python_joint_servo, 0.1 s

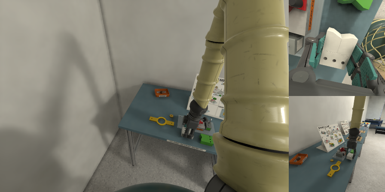R joints 143 18 -29 137 66 -5 30, 417 -463 46, 1 0 -100, -76 65 0, 53. Torso joints 688. Base. Camera 129 -36 697, 72 -30 -63, -39 -92 0
arm.servo_j([2.495, 0.322, -0.508, 2.395, 1.160, -0.084, 0.529])
arm.gripper.move(0.053)
torso.move(0.688)
base.move(0.000, 0.000, 0.000)

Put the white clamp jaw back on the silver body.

arm.servo_j([2.484, 0.173, -0.593, 2.365, 1.068, -0.267, 0.650])
arm.gripper.move(0.044)
torso.move(0.689)
